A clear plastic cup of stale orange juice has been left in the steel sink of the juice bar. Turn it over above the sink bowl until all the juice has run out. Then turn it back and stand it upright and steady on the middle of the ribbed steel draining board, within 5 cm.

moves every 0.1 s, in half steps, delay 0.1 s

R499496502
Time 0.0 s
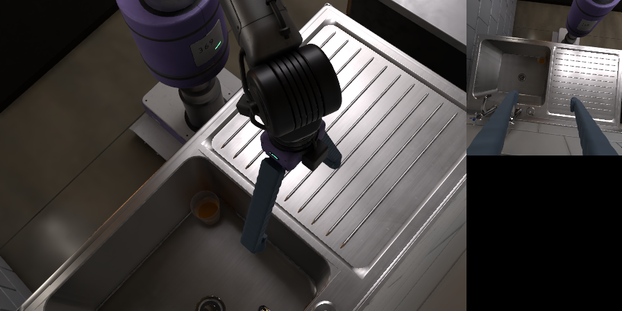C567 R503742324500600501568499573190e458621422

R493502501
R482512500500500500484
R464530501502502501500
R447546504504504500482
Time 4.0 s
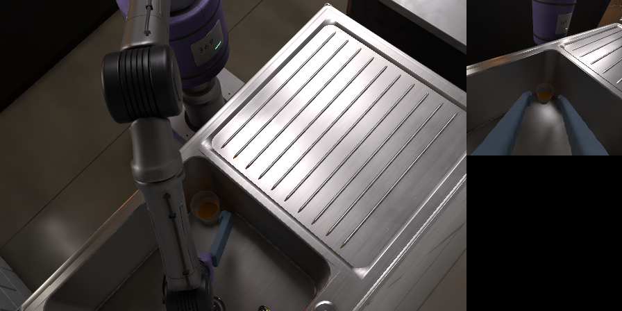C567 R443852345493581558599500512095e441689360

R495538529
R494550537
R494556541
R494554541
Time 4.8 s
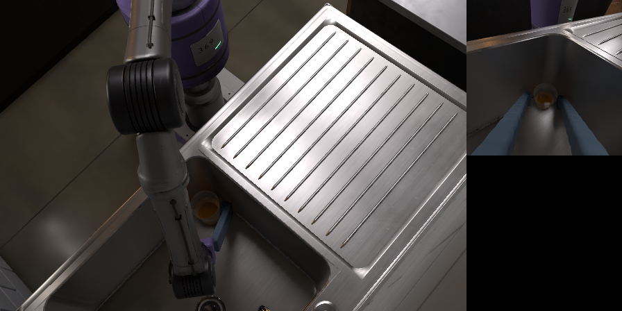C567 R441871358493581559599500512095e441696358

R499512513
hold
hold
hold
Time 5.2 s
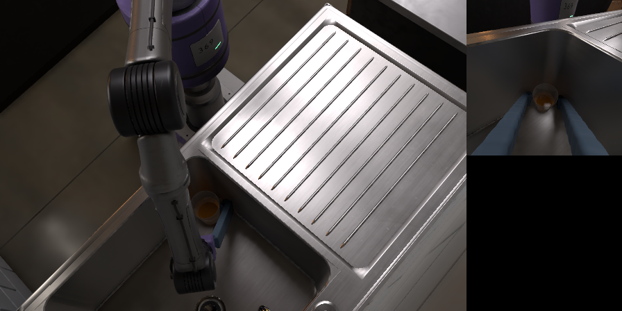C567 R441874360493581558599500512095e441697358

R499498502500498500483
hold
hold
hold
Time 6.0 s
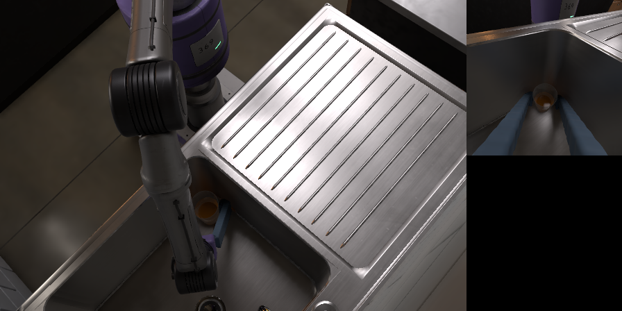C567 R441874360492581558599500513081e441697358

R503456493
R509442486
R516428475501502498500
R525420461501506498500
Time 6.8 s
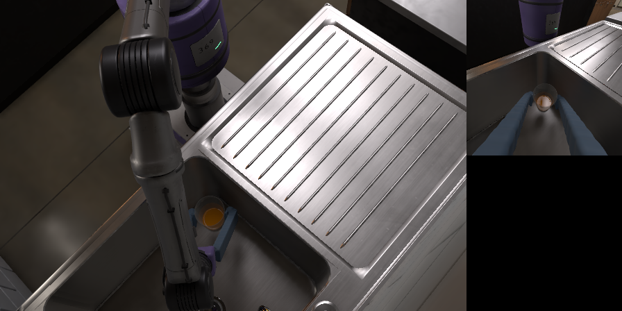C567 R449848347500581559600501499081e441686362

R538444438501538498500
R541448435501536498500
R541448435499536497500
R541450435498536499500
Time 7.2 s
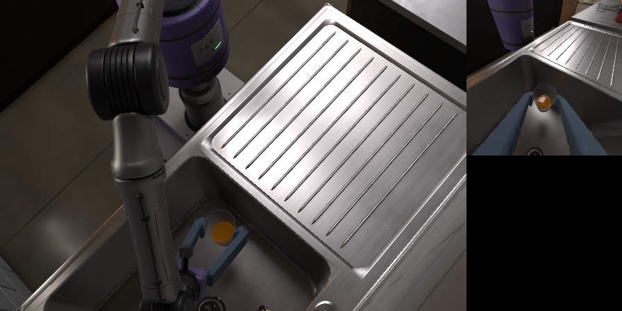C567 R458837333516581557596501472081e435687361

R538456438498534499500
R536462442501530498500
R531468448501524498500
R526472459499516497500
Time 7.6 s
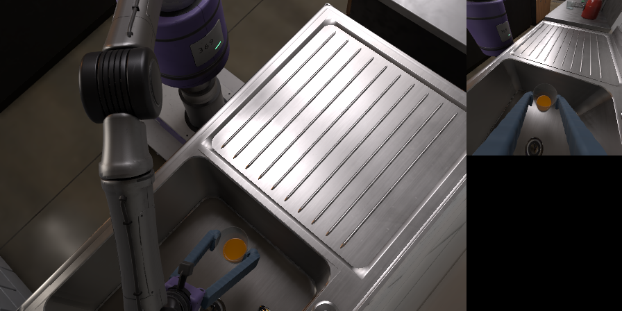C567 R466828320528581552587501451081e432689360

R518478471
R510486483
R506494492500502500500
hold
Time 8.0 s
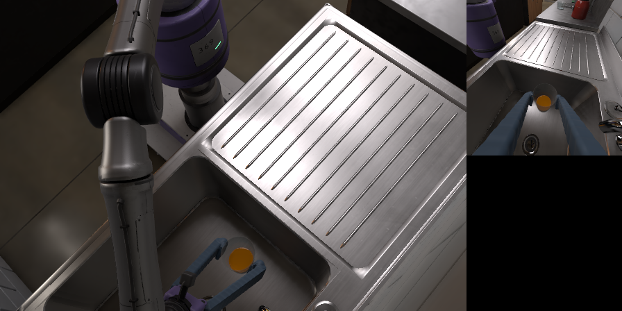C567 R470825314531581550585500447081e432691359

hold
hold
R497494501496496494500
R497492501491490487500
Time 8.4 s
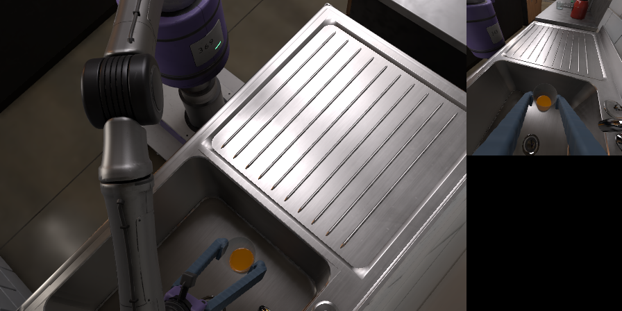C567 R470825314532581550584500446081e432692359

R497484501484482477500
R499476502478476467500
R500466500475474459500
R499458502472472456500
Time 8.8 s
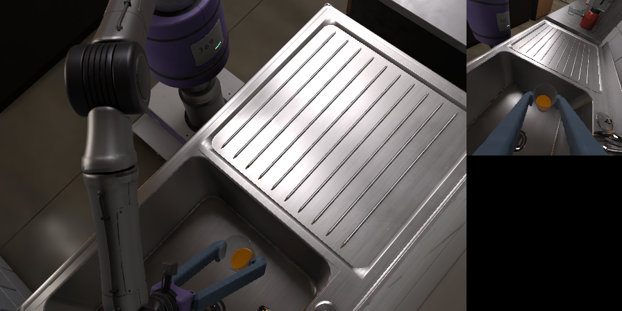C567 R470822314541580544589476461081e427685361

R499454502469472452500
R499450502467474452500
R499448502465476453500
R500446500463480452500
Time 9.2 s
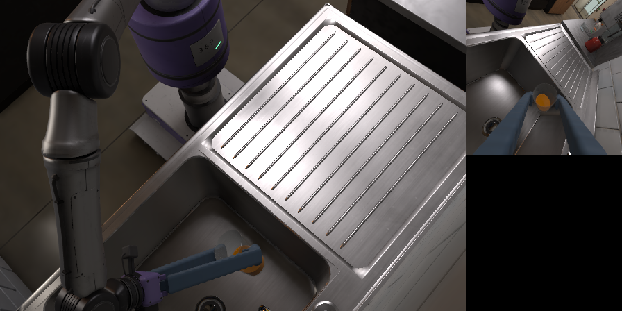C567 R470813313560571536579440488081e416677366

R501446503460482453500
R499446502459486455500
R499444502457490455500
R500444500454492456500
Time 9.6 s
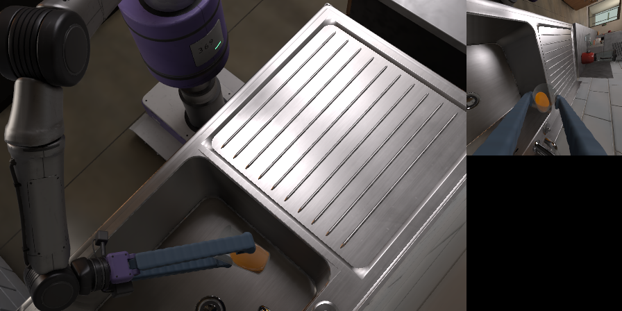C567 R471801313579556523554417518081e404672370

R500446500453496458500
R502446501452498460500
R501444503450502461500
R500446500449504463500
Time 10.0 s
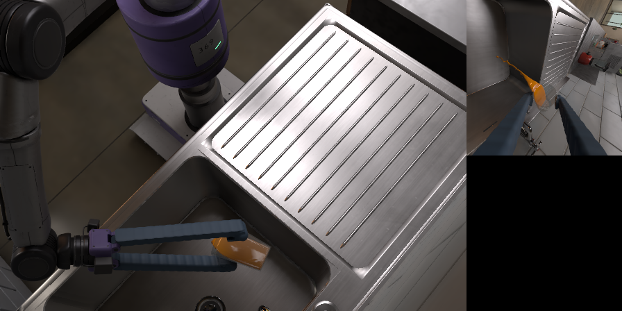C567 R471790313593535507528417549081e393670373

R500446500447508466500
R500448500446512468500
R499448502446514468500
R500448500446516468500
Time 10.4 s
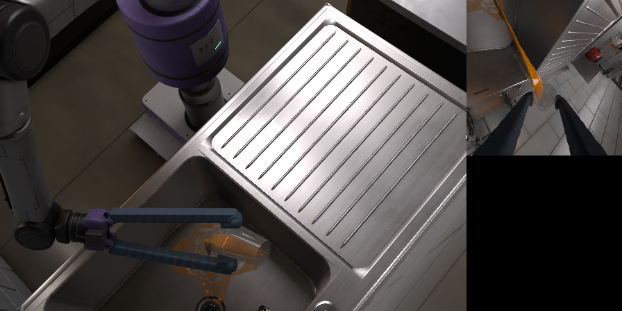C567 R471779313599511490515438577081e385671375

R500450500449518472500
R500454500452520475500
R500460500458518481500
R500470500467514485500
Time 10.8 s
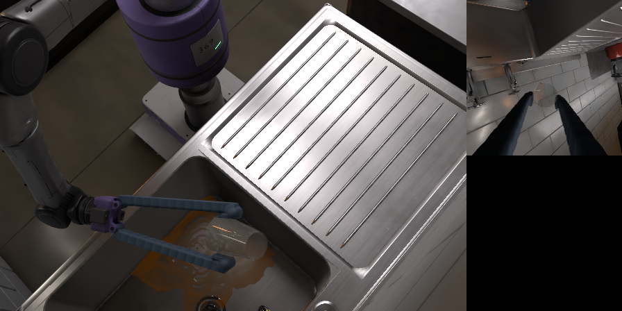C567 R470769312596487475519466592081e381679372

R500478500476510489500
R497484501484508492500
R499490502
hold
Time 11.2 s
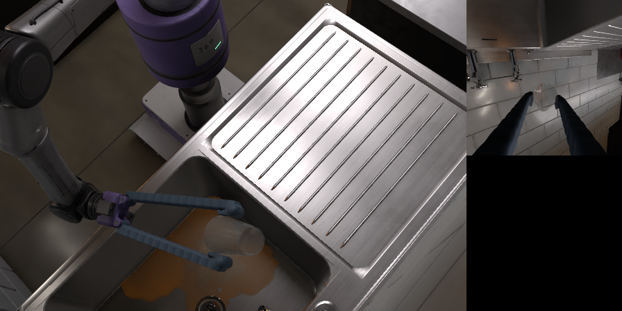C567 R470766312593476471525480595081e381685369

hold
hold
R499498502505498503500
R499498502514496504500
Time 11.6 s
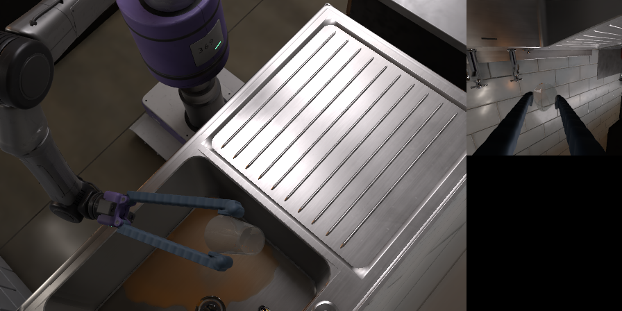C567 R470766312593476471524479595081e381685369

R501498503526494510500
R501500503536492517500
R499498502547492522500
R497498501555494524500
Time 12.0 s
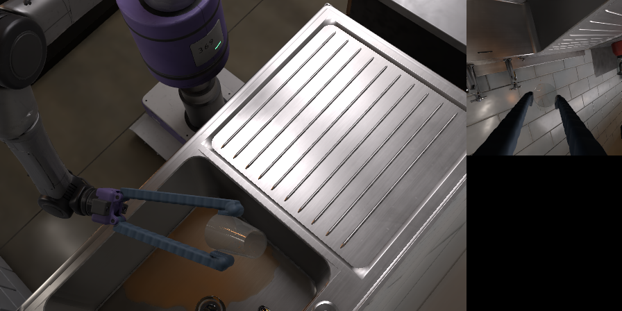C567 R471766312595490472522461589081e381676374

R499500502558496523500
R499500502558498523500
R499500502558500523500
R502500505558502523500
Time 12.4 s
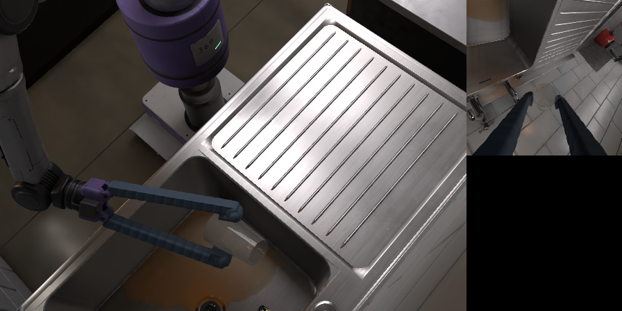C567 R470766313596516476529431566081e386655386

R509500513558506523500
R516500523559510521500
R526496539557512520500
R538496551554514521500
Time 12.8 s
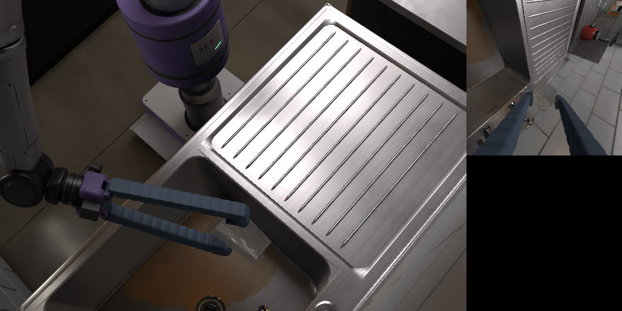C567 R473767316590540484543415530080e395640396

R550498568554518521500
R560500579552520520500
R564502585551522519500
R564502585549522518500
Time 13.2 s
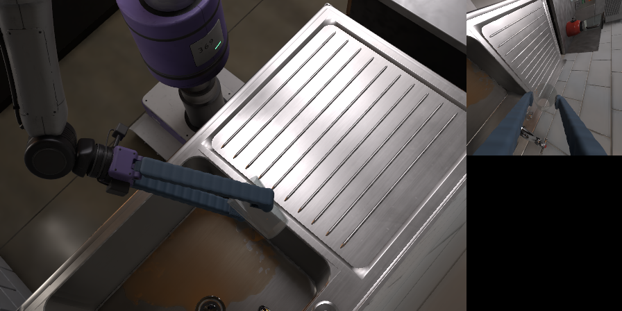C567 R485767331581558490557418490080e409625410

R564504585545524517500
R564506585542524515500
R564508585540526514500
R564512585541528512500
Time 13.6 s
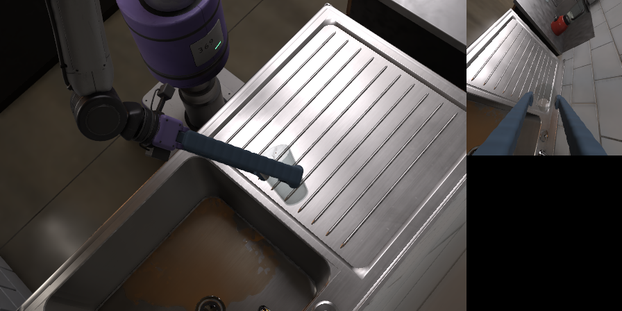C567 R499769350572570496561435454080e423615425

R564514585541530512500
R565516583539532512500
R565520583539534512500
R563524582540536510500
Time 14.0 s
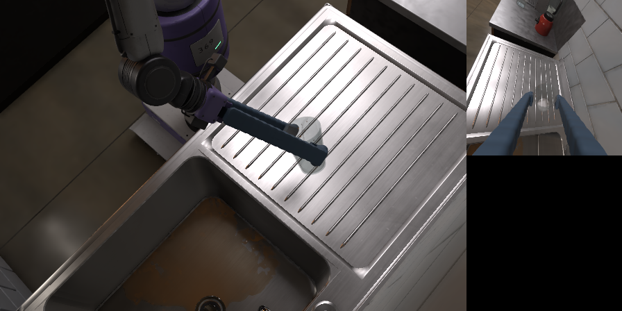C567 R513773368564577502552459425080e433609436

R559530581540540508500
R557534575540542508500
R555542572540538505500
R550550568535532505500
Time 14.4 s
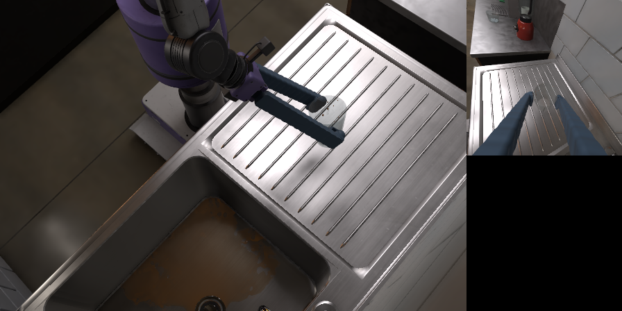C567 R526780385558581506528487405080e442608441

R543560555522516501500
R533564547507500499500
R520560529501494498500
R510550516
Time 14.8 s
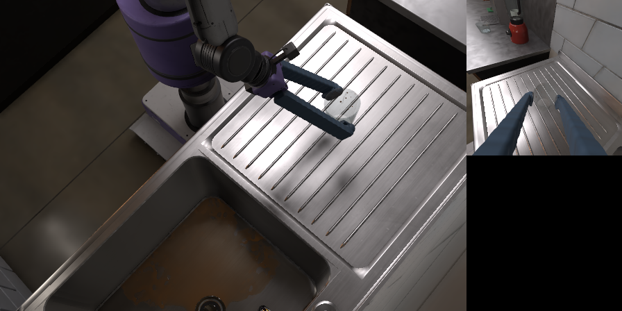C567 R535794396558581511519500402080e451612434

R503536508
R501522503
R497508501
hold
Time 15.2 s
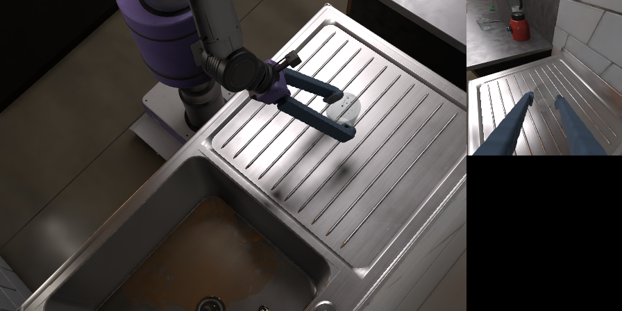C567 R536801397558581512520500402080e456617427

hold
hold
R500498500
R500502500
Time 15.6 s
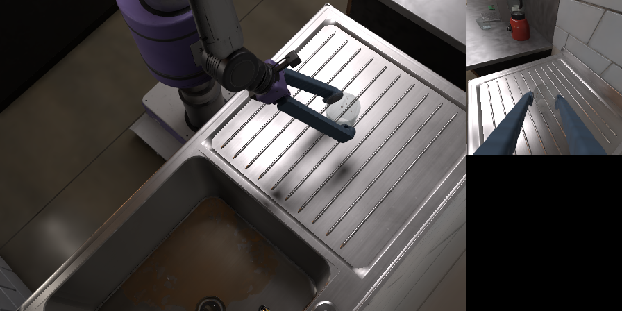C567 R536802397558581512520500402080e456617426

R499506502
R499508502
R499508502
R500508500
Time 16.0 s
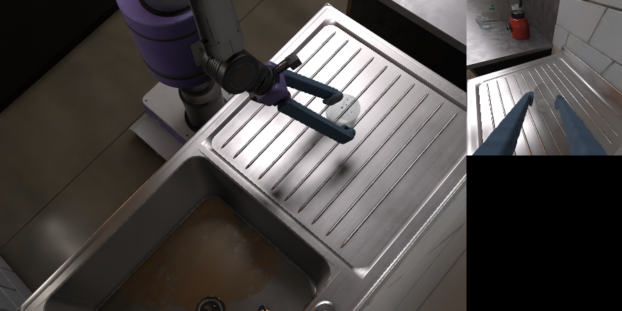C567 R536804397558581512520500402080e456618425

R500508500
R497496501
hold
R499496502
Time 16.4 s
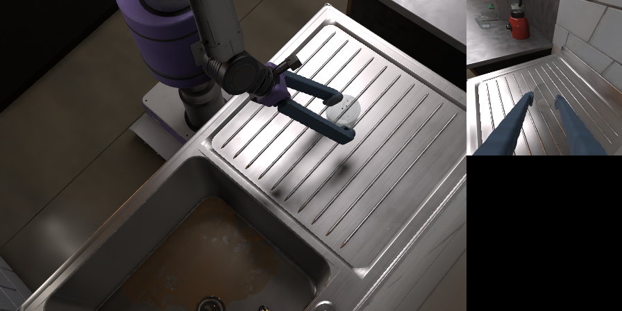C567 R536804397558581512520500402080e457619424

hold
hold
hold
R499496502501500498537
